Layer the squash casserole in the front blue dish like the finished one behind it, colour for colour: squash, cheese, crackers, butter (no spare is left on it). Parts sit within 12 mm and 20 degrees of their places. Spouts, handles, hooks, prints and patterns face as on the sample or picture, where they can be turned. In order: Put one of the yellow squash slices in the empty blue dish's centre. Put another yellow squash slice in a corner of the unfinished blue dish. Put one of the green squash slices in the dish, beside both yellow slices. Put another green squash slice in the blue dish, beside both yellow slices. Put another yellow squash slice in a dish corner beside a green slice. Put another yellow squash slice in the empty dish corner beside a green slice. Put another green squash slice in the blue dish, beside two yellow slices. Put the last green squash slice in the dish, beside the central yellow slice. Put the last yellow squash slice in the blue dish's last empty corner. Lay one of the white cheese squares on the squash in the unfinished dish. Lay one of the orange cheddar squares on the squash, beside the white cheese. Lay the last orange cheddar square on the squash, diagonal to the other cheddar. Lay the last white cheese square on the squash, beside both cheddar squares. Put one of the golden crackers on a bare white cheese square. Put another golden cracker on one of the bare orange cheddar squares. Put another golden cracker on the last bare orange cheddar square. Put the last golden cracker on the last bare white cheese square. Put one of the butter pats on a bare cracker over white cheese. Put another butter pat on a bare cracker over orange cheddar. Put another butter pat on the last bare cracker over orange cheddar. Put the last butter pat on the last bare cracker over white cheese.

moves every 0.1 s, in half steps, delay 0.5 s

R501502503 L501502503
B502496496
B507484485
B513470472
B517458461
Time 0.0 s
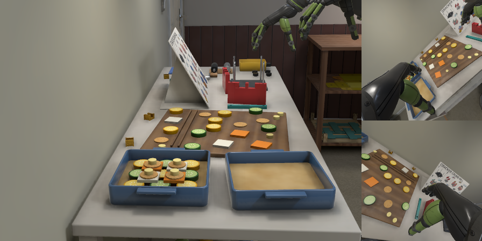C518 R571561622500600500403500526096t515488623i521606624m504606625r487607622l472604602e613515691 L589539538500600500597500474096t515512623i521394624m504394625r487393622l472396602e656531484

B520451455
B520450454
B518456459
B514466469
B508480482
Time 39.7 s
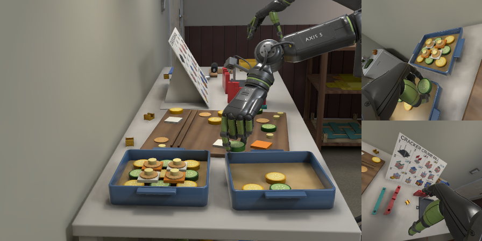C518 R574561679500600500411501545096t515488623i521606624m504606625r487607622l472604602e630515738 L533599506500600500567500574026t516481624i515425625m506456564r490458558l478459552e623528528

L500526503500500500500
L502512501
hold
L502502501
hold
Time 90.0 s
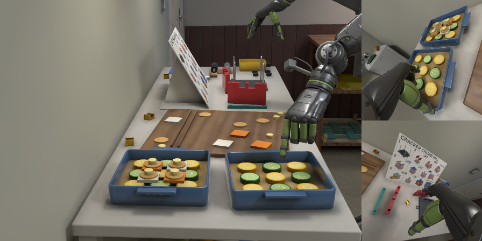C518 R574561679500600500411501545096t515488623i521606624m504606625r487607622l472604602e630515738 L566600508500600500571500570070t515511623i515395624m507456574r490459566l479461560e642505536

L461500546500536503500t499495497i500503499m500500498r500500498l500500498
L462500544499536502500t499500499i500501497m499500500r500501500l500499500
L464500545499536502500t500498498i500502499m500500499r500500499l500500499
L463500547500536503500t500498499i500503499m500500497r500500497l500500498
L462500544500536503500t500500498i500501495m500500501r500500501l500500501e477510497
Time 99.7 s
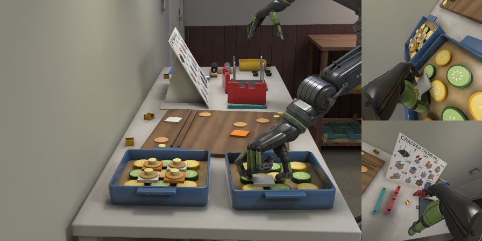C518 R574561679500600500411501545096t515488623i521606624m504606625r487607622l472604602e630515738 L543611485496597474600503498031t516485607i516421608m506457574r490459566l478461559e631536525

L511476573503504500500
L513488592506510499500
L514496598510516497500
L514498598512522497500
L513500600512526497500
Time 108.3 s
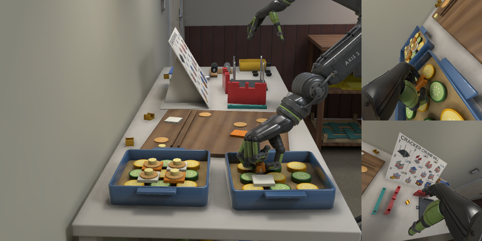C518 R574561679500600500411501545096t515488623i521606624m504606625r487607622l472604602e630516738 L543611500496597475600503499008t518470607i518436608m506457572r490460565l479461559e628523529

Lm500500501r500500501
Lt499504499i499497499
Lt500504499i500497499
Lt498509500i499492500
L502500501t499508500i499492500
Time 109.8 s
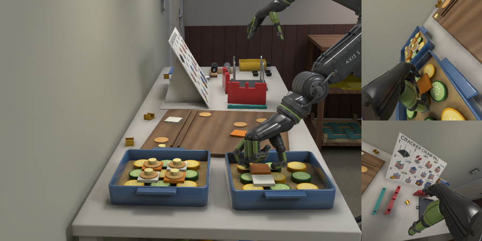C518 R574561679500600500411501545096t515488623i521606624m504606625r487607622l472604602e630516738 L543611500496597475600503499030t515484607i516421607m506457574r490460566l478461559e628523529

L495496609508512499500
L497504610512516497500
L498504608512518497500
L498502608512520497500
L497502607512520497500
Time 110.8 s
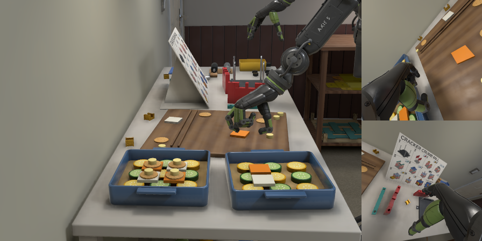C518 R574561679500600500411501545096t515488623i521606624m504606625r487607622l472604602e630516738 L541603541495599486598502482030t515484607i516422607m506457574r490460566l478461560e616500545

L499520550510512500500e488530483
L500522528506506499500e481514498
L501518511
L502508504
hold
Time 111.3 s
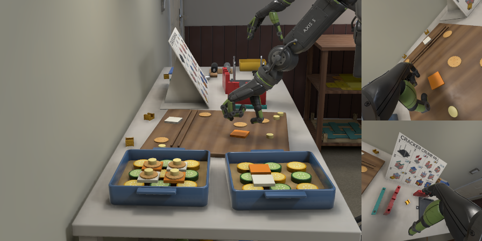C518 R574561679500600500411501545096t515488623i521606624m504606625r487607622l472604602e630516738 L540605568496600498593503464030t515484607i516422607m506457574r490460566l478461560e612502545

hold
L500512503500502500500e493506499
L499526504e478506508
L500534503e466506517
L502536501
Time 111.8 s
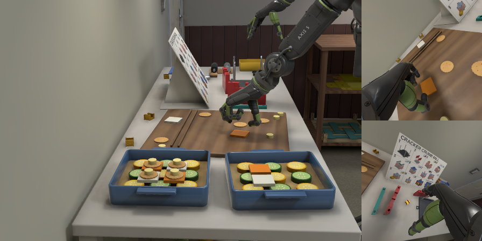C518 R573561679500600500411501545096t515488623i521606624m504606625r487607622l472604602e630515738 L539608573497600501592503461030t515484607i516422607m506457574r490460566l478461560e608505545

L502530501
L502520501
hold
L503508500
Lt502490500i501511501
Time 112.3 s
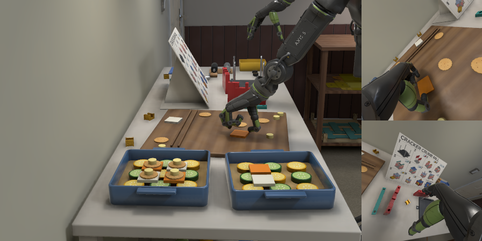C518 R574561679500600500411501545096t515488623i521606624m504606625r487607622l472604602e630515738 L539614574497600501591503460030t515484607i516422607m506457574r490460566l478461560e604506547

Lt501498500i500503500r500500499
Lt501495499i501504499m500500497r500500497l501500498
Lt501494499i501504498
Li501505498m500500497r500500497l501499497
Lt501493499i501506498m500500497r500500497
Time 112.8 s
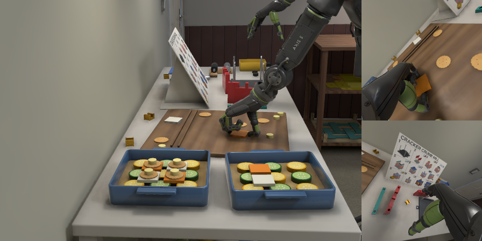C518 R574561679500600500411500545096t515488623i521606624m504606625r487607622l472604602e630515738 L539617574497600501591503460028t515483607i516424608m506457574r490460566l478461560e599507549

Lm500500497r500500497l501500498
Lm500500497r500500497l500500498
Lm500500497r500500497l500500498
L502504501t501492498i501508498m500500497l500500498
L502500501m500500497r500499498l500499498
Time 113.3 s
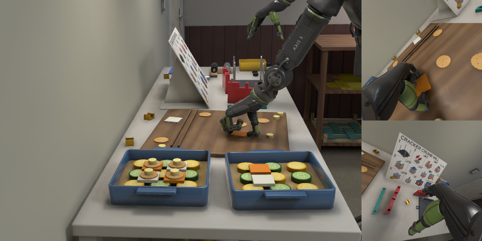C518 R574561679500600500411501545096t515488623i521606624m504606625r487607622l472604602e630515738 L539617573497600501591503460026t516482606i517425607m506457571r490460563l479460557e599507549

L503496502t501492499r500499498l500499498
L503494502t500494500i500505500m500499498l500499498
L502494501t500495500r500499499
L502494501t500495499i501504499m500499499l500499499
L502496501t500495499i500505499r499499499
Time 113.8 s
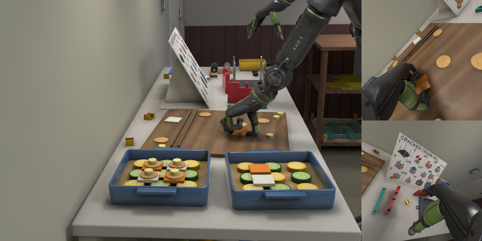C518 R574561679500600500411501545096t515488623i521606624m504606625r487607622l472604602e630515738 L539617574497600501591503460019t517477605i517429606m506457566r490460559l479460553e599507549

L502496501t500498500i500503500r499499499
L502492501i500501501r499499499
L503486502i500500502m500500501r500499500l501500501
L503480502m500500502r500500502l501501502
L502474501t501499501m500501504r500501503l501501503
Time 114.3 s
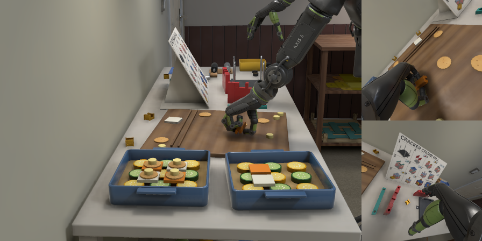C518 R574561679500600500411501545096t515488623i521606624m504606625r487607622l472604602e630515738 L539616574497600502591503460008t517469605i518436605m506455563r490459557l478458551e601506548

L502478501m500501504r500501504l500501503
Lt500500501m500501504r500501503l500501503
L502500501500502500500m500500503r500500503
Lm500500503l501501502
L502500501m500500503r500500502l501501502
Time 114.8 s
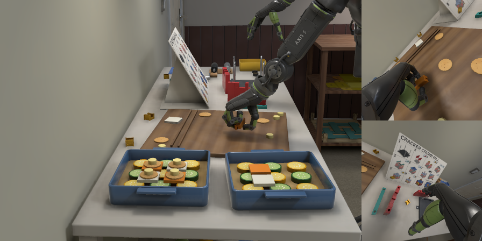C518 R574561679500600500411501545096t515488623i521606624m504606625r487607622l472604602e630515738 L539612574497600501591503460007t517468605i518437608m506455564r490458557l479459552e604505547

Lm500500503r500501502
L502494501l500500501
L502482497m500500502r500500501l500500501
L506472479499498502500r500500501
L513468454499496502500
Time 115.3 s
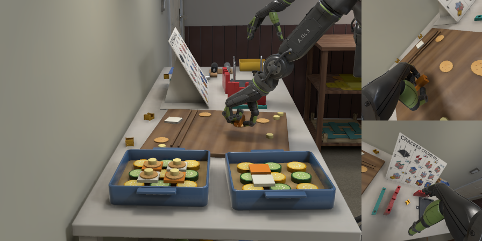C518 R574561679500600500411501545096t515488623i521606624m504606625r487607622l472604602e630515738 L539609573497600502591503459007t517469607i518437608m506457570r490459562l479461557e608507543

L519476431496494502500
L521488412492490501500
L523494401489486501500
L524498399490484503500
L525500397490482503500e539498495
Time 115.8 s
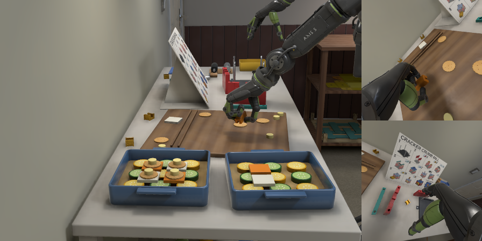C518 R573561679501600500411501545096t515488623i521606624m504606625r487607622l472604602e630515738 L540605570496600501592504460007t517469607i518437608m506457572r490460564l479461558e615509539

L524502396488482503500e532498498
L524500396486482502500e531504496
L524500399489482501500m500500501e529508495
L524500399489484501500e525510494
L522500398488484503500
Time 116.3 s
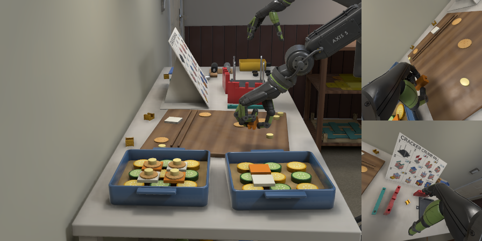C518 R574561679500600500411501545096t515488623i521606624m504606625r487607622l472604602e630515738 L546602544495600494596503471007t517469607i518437608m506457572r490460565l479461558e632514532

L522502398488484503500
L522502398490484503500
L522504405492486501500
L520512414493492502500
L515522436496496502500
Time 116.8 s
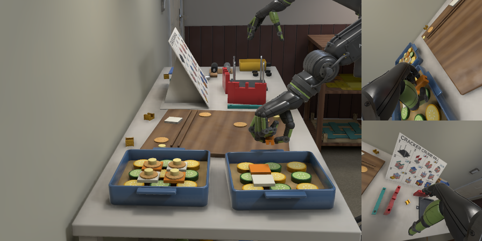C518 R574561679500600500411500545096t515488623i521606624m504606625r487607622l472604602e630515738 L553602512495598481599503489007t517469607i518437608m506457572r490460565l479461558e642517530

L509534463
L504536482
L502528494
L502518501
hold
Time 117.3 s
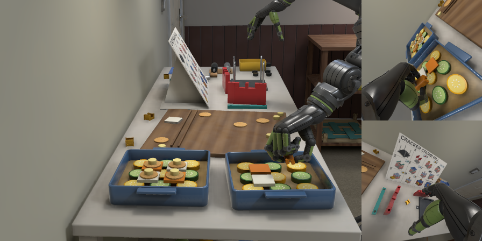C518 R574561679500600500411501545096t515488623i521606624m504606625r487607622l472604602e630515738 L558604488496597475600504498007t517469607i518437608m506457572r490460565l479461558e646526527

hold
hold
hold
hold
Lt500499500i500501500
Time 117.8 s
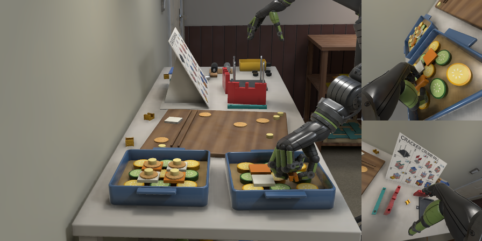C518 R574561679500600500411501545096t515488623i521606624m504606625r487607622l472604602e630515738 L559611485496597475600504499007t517469607i518437608m506457572r490460565l479461558e645533525

Lt500501500i500499500
Lt500504501i500497500
Lt500506501i500495500
Lt499506499i499495499r500500501l500500501
Lt500505499i499496499m500500501
Lt500503499i499497499r500500501
Lt500504499i499496499
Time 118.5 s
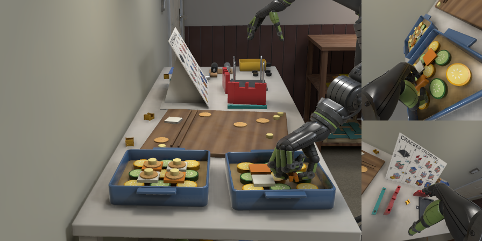C518 R574561679500600500411500545096t515488623i521606624m504606625r487607622l472604602e630515738 L559611485496597475600504499010t517471607i518435608m506457573r490460565l479461558e645533525

Li499496499
Lt499507499i499492499
Lt499506500i499492500
Lt499503501i499496501
Li500501501
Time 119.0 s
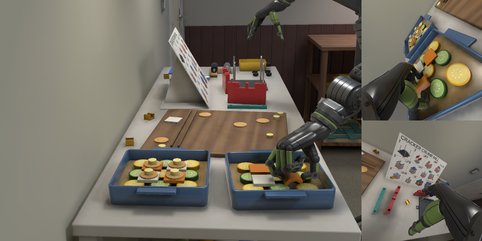C518 R574561679500600500411500545096t515488623i521606624m504606625r487607622l472604602e630515738 L559611485496597475600504499021t517479607i517428607m506457574r490460566l478461559e645533525

hold
L500498500i500502500
L500496500
L500496503
Le511514499
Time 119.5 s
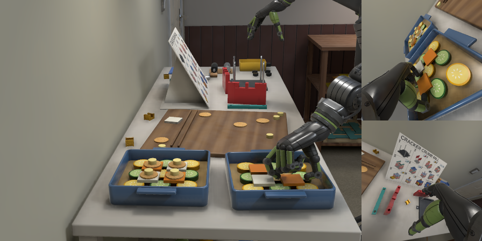C518 R574561679500600500411501545096t515488623i521606624m504606625r487607622l472604602e630515738 L559611485496597475600504499031t516484607i516419607m506457574r490460566l478461559e645533525

Le518530496
Le517538495
Le515538497
Le517544498
Le514546498
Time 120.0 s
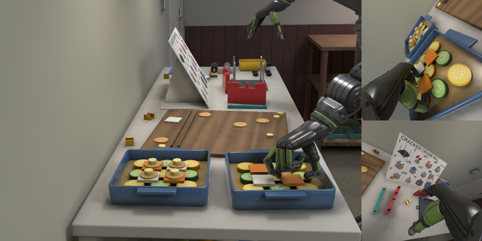C518 R574561679500600500411501545096t515488623i521606624m504606625r487607622l472604602e630515738 L559611485496597475600504499030t516484607i516422608m506457574r490460566l478461559e645533525

L500498500e511540499
L500488503
L498476506
L489468524
L477468548
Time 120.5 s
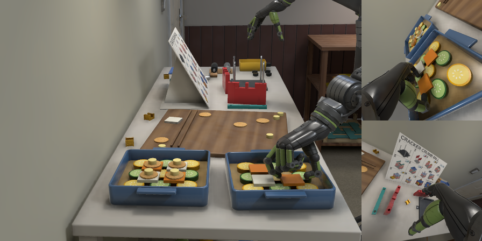C518 R574561679500600500411501545096t515488623i521606624m504606625r487607622l472604602e630516738 L559611485496597475600504499030t516484607i516422608m506457574r490460566l478461559e650543524

L464476571500498500500
L454488586500494500500
L451498594502488501500e463476499
L450502595506482502500e458494498
L450502595508476503500e453504498
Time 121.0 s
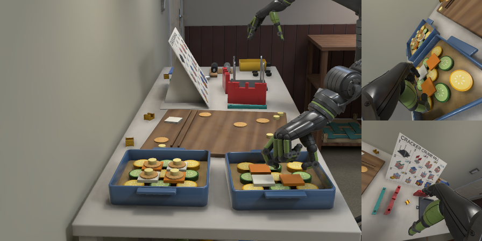C518 R574561679500600500411500545096t515488623i521606624m504606625r487607622l472604602e630516738 L556604489496597475600504499030t516484607i516422608m506457574r490460566l478461559e651544524

L451502594505472504500e444514499
L451500594505468504500e432520502
L451498591506468505500e427520506
L451500594506468505500
L451500594506468505500
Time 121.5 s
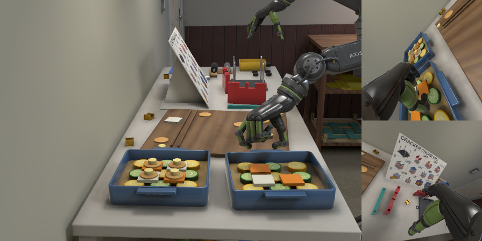C518 R574561679500600500411501545096t515488623i521606624m504606625r487607622l472604602e630516738 L543603514498597477599505513030t516484607i516422608m506457574r490460566l478461559e641539524

L451502594508468503500
L452502592508468503500
L452500592505468504500
L452500592505468504500
L452500592505470504500
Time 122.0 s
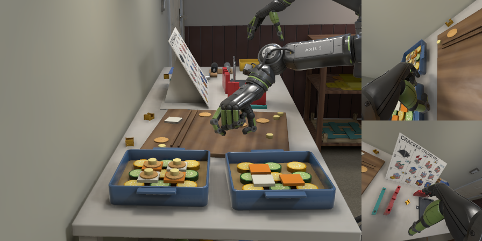C518 R574561679500600500411500545096t515488623i521606624m504606625r487607622l472604602e630515738 L530602537500598481592508539030t516484607i516422608m506457574r490460566l478461559e625543525

L452502592505470504500
L452500592506468505500e413510581
L452500592506468505500e420500587
L451500594506470505500e427502595
L452502592505470504500e436508603
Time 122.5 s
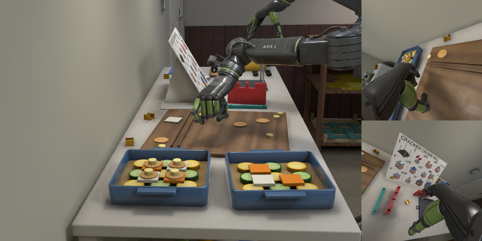C518 R574561679500600500411500545096t515488623i521606624m504606625r487607622l472604602e630516738 L516602562501599487576508565030t516484607i516422608m506457574r490460566l478461559e598549536

L455504589505472504500e443506608
L458508585505474504500
L465512569505480504500
L474516556503486502500
L484522533500492503500
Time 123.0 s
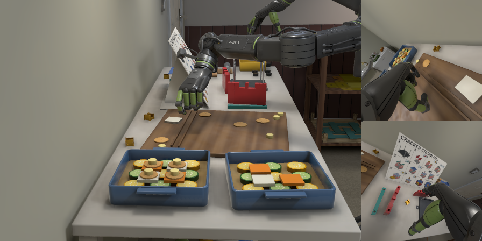C518 R573561679501600500411501545096t515488623i521606624m504606625r487607622l472604602e629515738 L501602591500600493550506586030t516484607i516422608m506457574r490460566l478461559e572552565

L492520517500496503500
L498514506
hold
hold
hold
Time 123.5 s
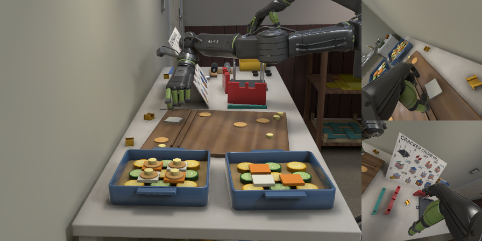C518 R573561679500600500411501545096t515488623i521606624m504606625r487607622l472604602e630516738 L492606608499600497535504594030t516484607i516422608m506457574r490460566l478461559e563555589

hold
hold
L503498500
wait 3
L503512500
L503524500
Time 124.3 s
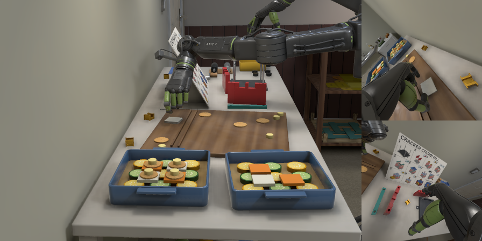C518 R573561679501600500411501545096t515488623i521606624m504606625r487607622l472604602e630516738 L491608609499600497534504594030t516484607i516422608m506457574r490460566l478461559e563556590

L504532501
L503536502
L502530501
L502518501
hold
hold
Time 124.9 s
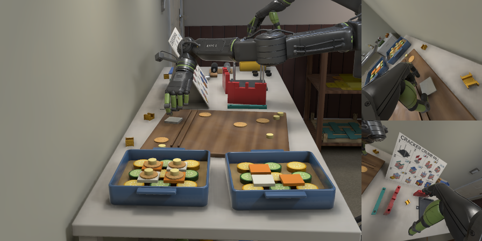C518 R573561679500600500411501545096t515488623i521606624m504606625r487607622l472604602e630516738 L491611608499600497534504594030t516484607i516422608m506457574r490460566l478461559e564558590

L503502500t501495499i501506500
Lt500496500i500501500
Lt500496499i500503499m500500499r500500499l501500499
Lt500495499i500505498m500500497r500500497l501500497
Lt501495499i501507498
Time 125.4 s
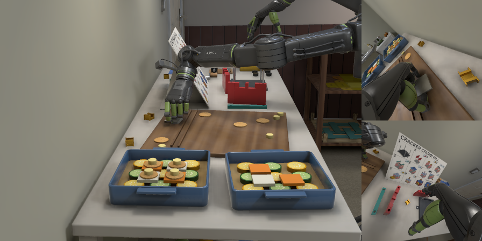C518 R574561679500600500411501545096t515488623i521606624m504606625r487607622l472604602e630516738 L491617609498600497534504594030t516484607i516422608m506457574r490460566l478461559e564560591

Lt501494499m500500497r500500497l501500497
Lm500500497r500500497l501499498
Li501506499m500500497l501499498
Lm500500497r500500497l500500498
Lt500493499i501507499m500500497l500500498
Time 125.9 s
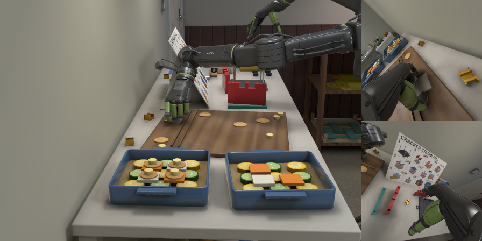C518 R573561679500600500411501545096t515488623i521606624m504606625r487607622l472604602e630516738 L491617609499600497534504594026t516481606i516424607m506457572r490460564l479461557e564560591

Lt500492498i501508498m500500497r500499497l500500498
Lt501494499i501505499m500500497l500499498
L502496501t501495499i501504499m500499498
L503494500t500498500i500502500m500499498r499499499l500499499
L503494500t500499500i500501501l500499499
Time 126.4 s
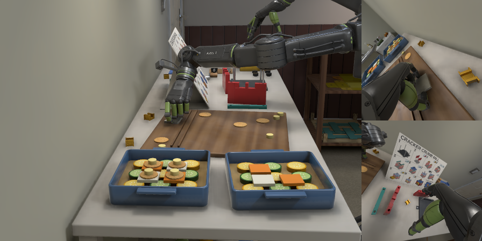C518 R573561679500600500411501545096t515488623i521606624m504606625r487607622l472604602e630516738 L491617608498600497534504594019t517477606i517429606m506457567r490460559l479460553e564560591

L503496500t500500501m500499500r500498499l500499500
L503496502i500501501m500500501r500499501l500500501
L502494501t500501501i500500501m500500503r500500502l501501502
L502488501m500501503r500501503l501501502
L503482500m500501503l501501502
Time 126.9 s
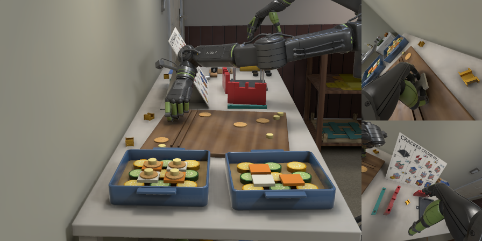C518 R573561679501600500411501545096t515488623i521606624m504606625r487607622l472604602e630516738 L491616608498600497534504594011t517471605i518434606m506456563r490458557l478459551e564559591

L503476500
L502474501m500500502r500500502l500500502
L503482502t500501500i500499500m500500502r500501502l500500502
Lm500500503r500501502
Lr500501502l500501502
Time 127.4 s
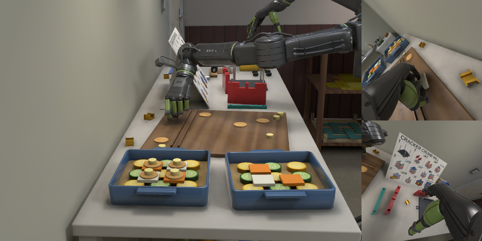C518 R573561679501600500411501545096t515488623i521606624m504606625r487607622l472604602e630516738 L491614609499600497534504594011t517472606i518434607m506456566r490458559l479459553e564559591

Lm500500502r500500502
L503498500t500498500i500502500m500500502
L504486495t500497499i500503499m500500501
L509474489m500500499r500500499l501499499
L523468467500502500500m500500498r500500498e509478451
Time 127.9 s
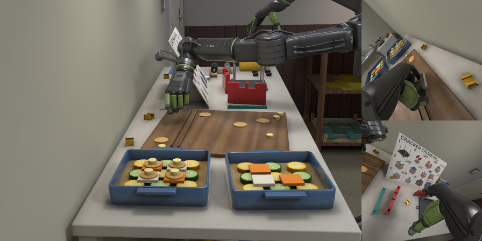C518 R573561679501600500411501545096t515488623i521606624m504606625r487607622l472604602e630516738 L491609609499600497534504594013t517473606i518433607m506457570r490459562l479460556e563557590

L536468445498508499500i500501500m500500498l500499498
L548478423497516498500m500500498
L556492414495522496500t500499500r500499499l500500499
L558498411495528496500i500501500
L560500412494534495500
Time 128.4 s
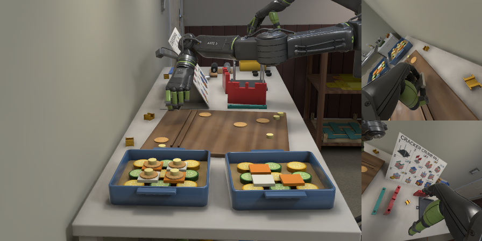C518 R573561679501600500411501545096t515488623i521606624m504606625r487607622l472604602e630516738 L492606607498600497534504594010t517471606i518435607m506457571r490459563l479460557e564555588

L560502412494536495500m500500501
L558500414494536495500r500501501l500501501
L558500411494536495500t501501500m500500502
L557500412494536495500i500500501m500500502r500501502l501501502
L558500411494536495500m500500502
